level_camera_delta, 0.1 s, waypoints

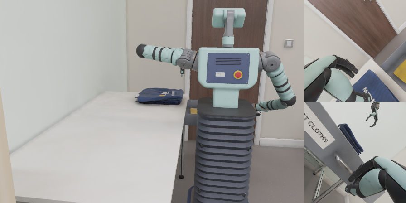R 644 634 2041, -50 80 33, -74 -59 32, 5, tips 13 30 105, 18 49 105, 3 45 106. L 226 334 2113, 2 99 14, -16 14 -98, 48, tips 13 -9 104, 18 -69 105, 3 -70 105. Base. Camera 1359, 0 25 97, 100 0 0

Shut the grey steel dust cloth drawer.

R488509504499501499496t500506500i500495500m500496500 L501500500500500500501t499501500i500500500 B501500500
